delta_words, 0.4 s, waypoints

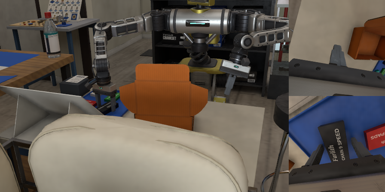R -208 619 1370, 1 100 0, -83 0 56, 78. L 316 489 1188, -30 93 -21, -94 -26 20, 0. Base. Camera 640, -2 38 92, 100 4 0

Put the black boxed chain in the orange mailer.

R right 0 tipnear 1 close 32 L right 0 B500500500
